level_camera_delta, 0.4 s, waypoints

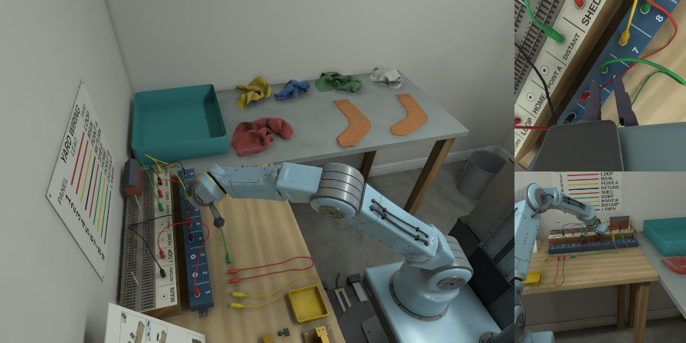R -201 776 659, -50 82 30, 53 1 85, 17. Base. Camera 865, 0 69 72, 100 0 0

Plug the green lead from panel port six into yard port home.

R534435481479508493500 B500500500
